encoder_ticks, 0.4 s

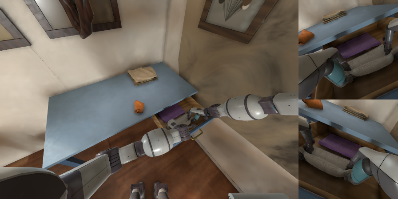R joints 89 55 -141 86 2 7 98, 556 -386 716, -18 13 -97, 87 49 -9, 10, tips 19 44 154, 29 68 156, 6 80 153. L joints 29 4 -71 91 -11 -91 104, 461 -216 716, 2 -22 -98, -86 -49 9, 7, tips 21 -41 153, 30 -67 154, 6 -69 153. Torso joints 569. Base. Head 0 50. Camera 104 0 1544, 64 0 -77, 0 -100 0
3061,2673,440,3022,2067,2131,3161,10,19,44,154,29,68,156,6,80,153,2375,2090,1236,3081,1920,1016,3234,7,21,-41,153,30,-67,154,6,-69,153,569,0,0,2048,2047,2617

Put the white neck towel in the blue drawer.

3066,2644,413,3002,2077,2138,3179,0,22,60,149,29,57,152,6,78,153,2372,2091,1248,3069,1938,1032,3228,0,22,-56,149,29,-60,152,6,-68,153,569,0,0,2048,2048,2617
